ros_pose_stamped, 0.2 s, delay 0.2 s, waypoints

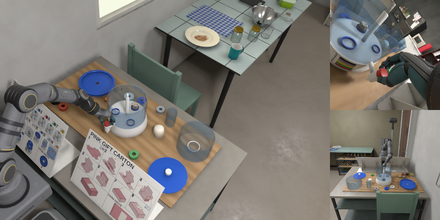R 578 -4 127, 0 -8 -100, 64 -77 6, 18, tips 10 23 104, 22 51 105, 7 55 105. Base. Camera -48 -699 1317, 57 34 -75, 61 -78 11
pose: {position: {x: 0.5775, y: -0.0036, z: 0.1273}, orientation: {x: 0.941, y: 0.337, z: -0.015, w: 0.037}}
gripper: {position: 0.0181}
thumb: {thumb_x: 0.0100, thumb_y: 0.0227, thumb_z: 0.1041}
index: {index_x: 0.0223, index_y: 0.0515, index_z: 0.1051}
middle: {middle_x: 0.0068, middle_y: 0.0553, middle_z: 0.1045}
base: {forward: 0.0000, left: 0.0000, turn_left: 0.000}

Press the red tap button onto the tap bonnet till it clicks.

pose: {position: {x: 0.5760, y: -0.0041, z: 0.1128}, orientation: {x: 0.940, y: 0.338, z: -0.017, w: 0.031}}
gripper: {position: 0.0035}
thumb: {thumb_x: 0.0170, thumb_y: 0.0584, thumb_z: 0.0867}
index: {index_x: 0.0171, index_y: 0.0335, index_z: 0.0976}
middle: {middle_x: 0.0047, middle_y: 0.0375, middle_z: 0.0967}
base: {forward: -0.0005, left: 0.0000, turn_left: 0.000}
